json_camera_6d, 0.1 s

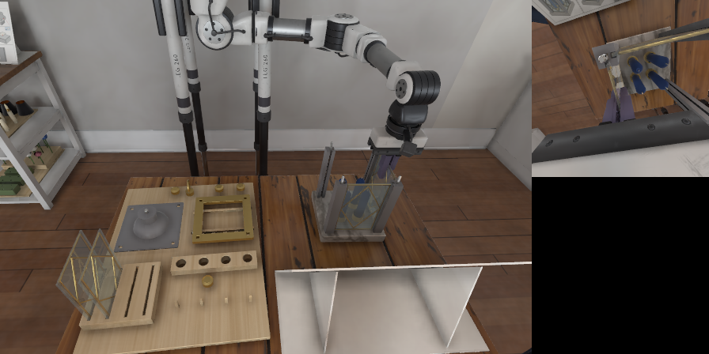R 295 -10 732, -3 75 66, -100 0 -4, 3. Base. Camera 646, 3 -74 -67
{"arm": {"position": [0.295, -0.010, 0.732], "rotation": [0.036, 0.665, -0.746, -0.999, 0.004, -0.044], "gripper": 0.003}, "base": [0.000, 0.000, 0.000]}

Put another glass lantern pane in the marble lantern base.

{"arm": {"position": [0.295, -0.004, 0.738], "rotation": [0.036, 0.664, -0.747, -0.999, 0.005, -0.043], "gripper": 0.000}, "base": [0.000, 0.000, 0.000]}
